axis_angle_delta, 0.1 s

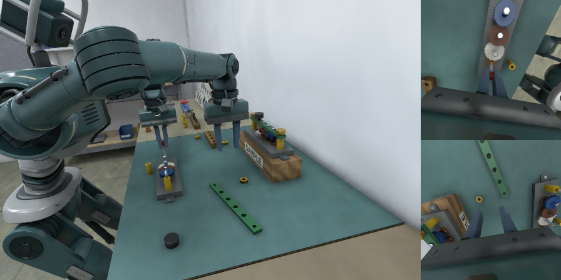R 499 -204 127, 0 0 -100, -100 0 0, 37. L 321 -47 98, 0 0 -100, -100 0 0, 9. Base. Camera 342 -775 384, 17 91 -37, 97 -22 -8

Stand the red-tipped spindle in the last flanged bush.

right position: 0.0 0.0 0.0
left position: 0.0 0.0 -0.6; gripper: 0.0
base: 0.0 0.0 0.0
